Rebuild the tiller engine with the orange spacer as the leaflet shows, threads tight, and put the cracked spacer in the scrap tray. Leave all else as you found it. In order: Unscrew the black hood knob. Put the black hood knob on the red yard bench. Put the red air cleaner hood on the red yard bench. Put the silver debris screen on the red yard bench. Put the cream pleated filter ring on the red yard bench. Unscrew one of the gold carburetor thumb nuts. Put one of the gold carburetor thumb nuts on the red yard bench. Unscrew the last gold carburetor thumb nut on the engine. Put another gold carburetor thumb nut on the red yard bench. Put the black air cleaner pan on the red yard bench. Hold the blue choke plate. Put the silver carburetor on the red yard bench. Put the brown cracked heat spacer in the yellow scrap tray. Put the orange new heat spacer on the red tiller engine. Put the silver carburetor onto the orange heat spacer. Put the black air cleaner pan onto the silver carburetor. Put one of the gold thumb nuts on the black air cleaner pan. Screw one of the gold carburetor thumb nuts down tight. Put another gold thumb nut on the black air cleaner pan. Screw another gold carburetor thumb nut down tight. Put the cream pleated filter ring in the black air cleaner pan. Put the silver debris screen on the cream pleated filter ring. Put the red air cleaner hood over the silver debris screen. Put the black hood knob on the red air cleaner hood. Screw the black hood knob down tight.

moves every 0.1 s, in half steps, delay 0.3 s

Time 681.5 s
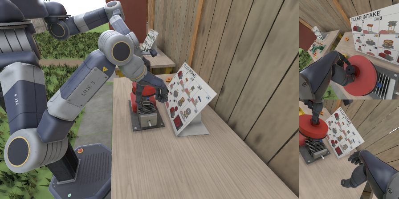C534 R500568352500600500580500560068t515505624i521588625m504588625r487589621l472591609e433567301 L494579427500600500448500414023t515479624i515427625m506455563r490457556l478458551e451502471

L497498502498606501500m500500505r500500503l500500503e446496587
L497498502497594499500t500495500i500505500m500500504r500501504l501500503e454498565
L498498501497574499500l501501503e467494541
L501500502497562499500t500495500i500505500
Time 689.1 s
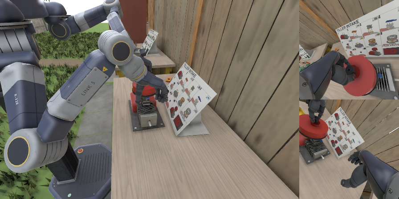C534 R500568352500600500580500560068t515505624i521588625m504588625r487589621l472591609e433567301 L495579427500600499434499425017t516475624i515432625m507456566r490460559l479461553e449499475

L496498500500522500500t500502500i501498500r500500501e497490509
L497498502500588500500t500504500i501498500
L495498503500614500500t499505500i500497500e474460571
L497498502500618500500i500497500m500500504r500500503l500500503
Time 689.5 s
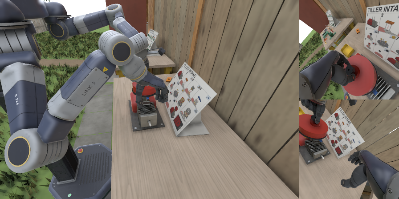C534 R501569352500600500580500560068t515505624i521588625m504588625r487589621l472591609e433567301 L495579427500600500494500400019t516476624i514430625m507456566r491460559l479461553e453506463

L498498501500618500500m500500505r500500504e459472591
L498498501500616500500m500500505r500500504l501501503e451476594
L497498502499612498500i500499500m499500504r499499503l501500502e447488591
L496498500497604499500t499497500i500502500r499500503l500500503
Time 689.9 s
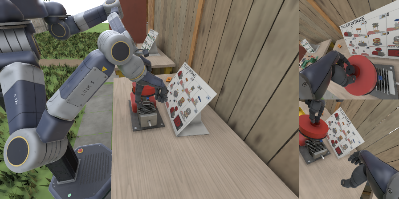C534 R500568352500600500580500560068t515505624i521588625m504588625r487589621l472591609e433567301 L494579427500600500426500432025t516481624i515426625m507456568r491460560l478461554e448499477

L497498502497588499500t499495500i500504500m500500502e457498559
L499498503497570499500e470492531
L501498502500560500500t500496500i500504500
L501498502499556498500t500499500i500501500
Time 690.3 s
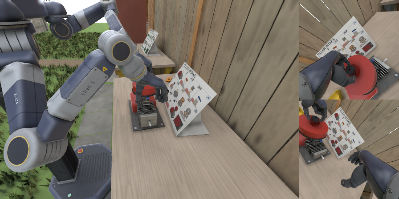C534 R500568352500600500580500560068t515505624i521588625m504588625r487589621l472591609e433567301 L494579427499600501401499510025t515481624i515425625m506456573r490460565l479461558e438496496

L501498502497518499500t501494499i501506499m500500498r500500499l501499499
L499498503500470500500t501488497i501512497m500500497r500500497l501500497e507490488
L496498500500442500500t501487497i501512497m500500497l501500497e516506485
L496498498499428498500t501487497i501512497m500500497r500500497l501500497e527538487
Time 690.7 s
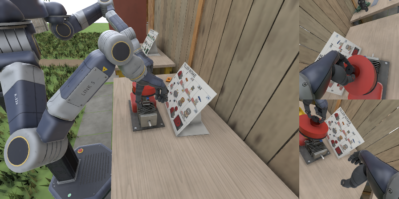C534 R500569352500600500580500560068t515505624i521588625m504588625r487589621l472591609e433567301 L494579427500600501417499556020t515477624i515428625m506456574r490460566l478461559e433497503

L499498498499420498500t501487497i502514497m500500497r500500497l501499497
L500498500500406500500m500500497
L500498500502392499500t502484496i502516496m500500497r500499497l500500498e557504411
L499496498502384499500m500500497l500500498
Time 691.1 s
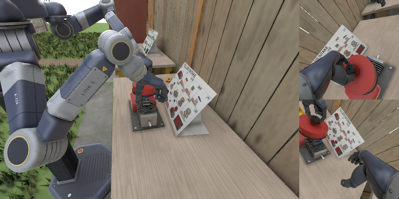C534 R500568352500600500580500560068t515505624i521588625m504588625r487589621l472591609e433567301 L494579427500600500403500523016t515474624i515431625m507456571r490460563l479461556e436500500

L497494499503382501500e548514398
L498496501501382502500m500500497r500499498l500499498e539516399
L498496501500382500500e530524410
L496496500501402502500e519518426
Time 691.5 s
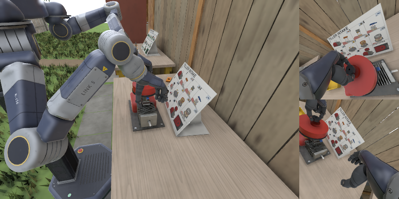C534 R500569352500600500580500560068t515505624i521588625m504588625r487589621l472591609e433567301 L494579427500600499415500447016t514475624i515432625m507456567r490459559l479460553e447503484

L496496500501428502500t503483496m500499498r500499499l500499499e510508446
L497496502500458500500
L497498502500484500500
hold
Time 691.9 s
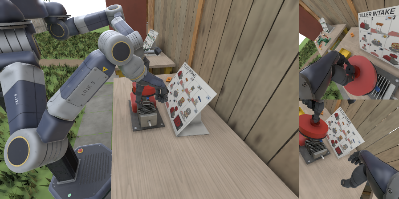C534 R500569352500600500580500560068t515505624i521588625m504588625r487589621l472591609e433567301 L494578427500600500482500402016t514475624i515432625m507456564r490459557l478459551e453506466

hold
L498486501e496478491
L497474502e492462491
L490466511500502500500e490464506
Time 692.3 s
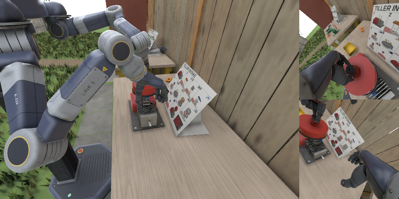C534 R500568352500600500580500560068t515505624i521588625m504588625r487589621l472591609e433567301 L494578427500600500501500400017t514475624i515431625m507455562r490458557l478459551e453507462

L483466525500506500500e488470526
L473476546500510500500e484472549
L462490563500514500500e477472567
L454506577500518500500e470476579
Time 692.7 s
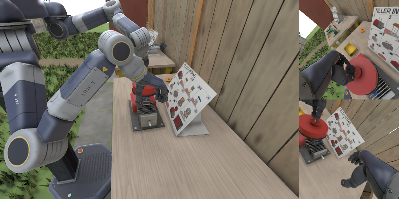C534 R500569352500600500580500560068t515505624i521588625m504588625r487589621l472591609e433567301 L494573428500600500501500400017t515475624i515431625m507455562r490458557l478459551e452501462

L450522585498522501500e465490589
L450536585498528501500e460500590
L452546581500530500500e459502581
L453554578503532501500e458504572
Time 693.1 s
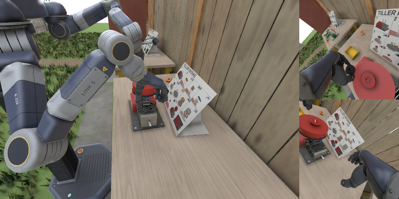C534 R500569352500600500580500560068t515505624i521588625m504588625r487589621l472591609e433567301 L487571441501600500490500401017t515475624i515431625m507455562r490458557l478459551e447494476

L455562574501534502500e457518573
L457566570500534500500
L459568569500536500500
L460568566500536500500
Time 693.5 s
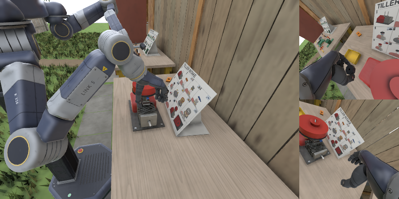C534 R500568352500600500580500560068t515505624i521588625m504588625r487589621l472591609e433567301 L476581459500600500468500405017t515475624i515431625m507455562r490458557l478459551e438494495

L460570566500536500500e440532562
L458570568499536498500e417556575
L458568568499536498500e395574577
L460568566500536500500e378576569
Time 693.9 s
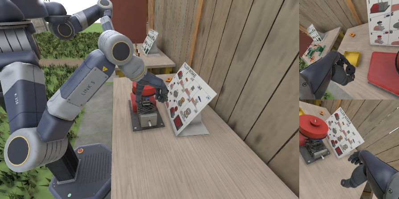C534 R500568352500600500580500560068t515505624i521588625m504588625r487589621l472591609e433567301 L468597474500600500443500418017t515475624i515431625m507455562r490458557l478459551e427500509

L461570568502534499500e372572552
L461570568501532497500e370568534
L462568567501530497500e369562518
L461566565502526499500e381560503
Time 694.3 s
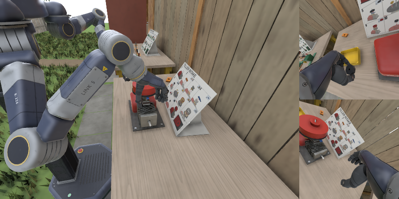C534 R500568352500600500580500560068t515505624i521588625m504588625r487589621l472591609e433567301 L459612489499600499423499437017t515475624i515431625m507455562r490458557l478459551e405514525

L463566562502522499500e407552493
L470560553500518500500e441538490
L475554542500514500500e469528492
L482546528500508500500e481528493
